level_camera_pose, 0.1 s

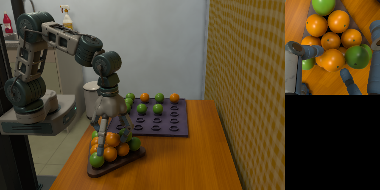R -118 482 821, 0 100 0, 96 0 -29, 55, tips 0 -37 157, 102 0 153, 0 37 158, -103 0 154. Base. Camera 580, -1 37 93, 100 3 0
R470620455500600500596500471055t500500500i500500500m500500500r500500500 B500500500

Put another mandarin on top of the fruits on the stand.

R470620455500600500596500471057t500499500i516500490m500502500r487500491
